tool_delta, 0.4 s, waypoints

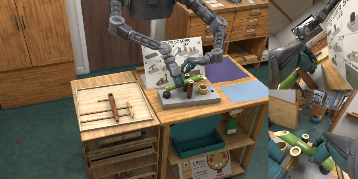R 263 927 1344, 31 95 -1, 15 -6 -99, 29, tips 16 25 124, 21 69 125, 3 69 125, -13 69 121. L 300 912 1453, -58 81 -12, 79 59 15, 5, tips 15 -37 124, 24 -56 126, 6 -57 126, -10 -43 56. Base. Camera 1786, -1 58 81, 100 2 0

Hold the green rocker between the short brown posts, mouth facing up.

R500500500501500501485t503535486i499481494m501490496r500496499 L489500500500500500495t502485495i498508497m499507497r500501501 B500499500
